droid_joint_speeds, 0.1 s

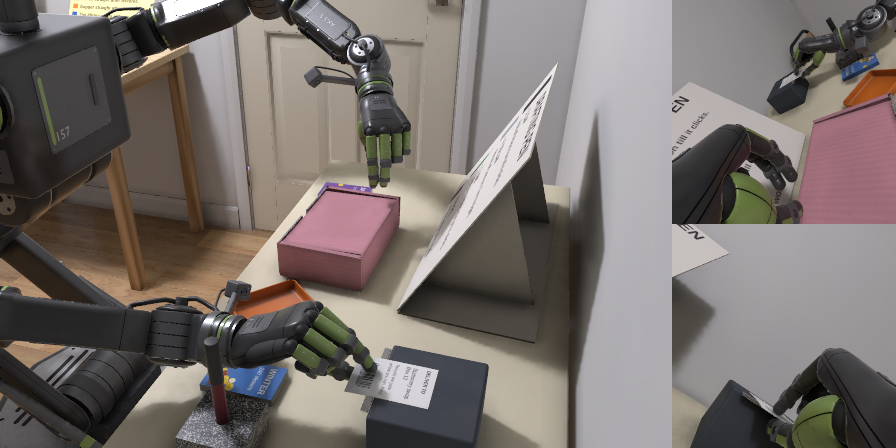R joints 62 53 -79 78 -55 -33 133, 710 -347 77, 87 0 -49, 49 0 87, 0, tips 15 36 125, 17 56 126, 6 44 74, -10 40 66, -21 39 60. L joints 112 26 -129 70 -8 33 112, 620 59 111, 14 -27 -95, -41 86 -30, 16, tips 15 -31 124, 24 -62 125, 6 -62 125, -10 -40 66, -22 -39 59. Torso joints 255. Base. Camera 858 -855 561, -28 82 -49, 95 31 -2

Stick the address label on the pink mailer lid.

[0.00, -0.01, 0.00, -0.01, 0.00, 0.00, 0.00, 1.00, 0.000, 0.012, 0.001, 0.000, 0.000, 0.000, 0.000, 0.000, 0.000, 0.000, 0.000, 0.000, 0.000, 0.000, 0.000, -0.01, 0.00, 0.00, -0.01, 0.00, 0.01, 0.00, 0.83, 0.000, 0.000, 0.000, 0.000, 0.000, 0.000, 0.000, 0.000, 0.000, 0.000, 0.000, 0.000, 0.000, 0.000, 0.000, 0.000, 0.000, 0.000, 0.00]
